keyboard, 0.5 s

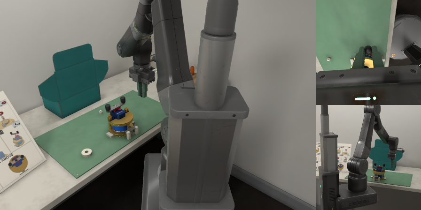R -61 563 1001, 0 100 0, 79 0 -62, 16. Base. Camera 703, 1 53 85, 100 -2 0

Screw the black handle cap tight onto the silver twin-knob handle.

> a65 r25 s42 q44 x9
